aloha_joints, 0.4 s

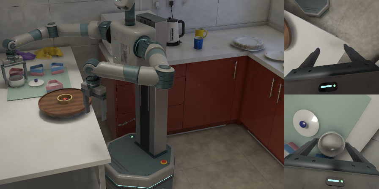R joints 78 60 -81 75 -95 87 -72, 643 -547 45, 0 0 -100, 100 -6 0, 126. L joints 99 62 -91 111 -83 95 -116, 544 372 180, 0 0 -100, -26 97 0, 104. Torso joints 674. Base. Camera 1265 1701 1104, -53 -70 -48, -79 61 0
[1.736, 1.087, -1.588, 1.937, -1.455, 1.662, -2.027, 0.82, 1.366, 1.055, -1.413, 1.306, -1.663, 1.524, -1.261, 0.99, 0.674, 0.000, 0.000, 0.000]

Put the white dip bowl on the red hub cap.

[1.736, 1.087, -1.588, 1.937, -1.455, 1.662, -2.027, 0.82, 1.365, 1.055, -1.413, 1.304, -1.663, 1.523, -1.263, 0.67, 0.674, 0.000, 0.000, 0.000]
